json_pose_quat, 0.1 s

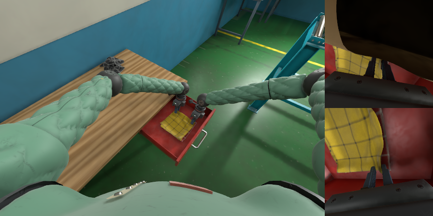R 636 -229 698, -21 18 -96, 74 -62 -28, 18. L 734 -114 695, -24 14 -96, 74 -61 -27, 18. Base. Head 0 54. Camera 139 -5 1584, 57 0 -82, 0 -100 0
{"right": {"position": [0.636, -0.229, 0.698], "rotation": [0.129, -0.897, -0.419, 0.058], "gripper": 0.018}, "left": {"position": [0.734, -0.114, 0.695], "rotation": [0.115, -0.895, -0.424, 0.081], "gripper": 0.018}, "base": [0.000, 0.000, 0.000], "head": [-0.001, 0.949]}

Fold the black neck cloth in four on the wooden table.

{"right": {"position": [0.642, -0.234, 0.699]}, "left": {"position": [0.739, -0.119, 0.698], "rotation": [0.114, -0.895, -0.424, 0.081]}, "head": [-0.001, 0.948]}
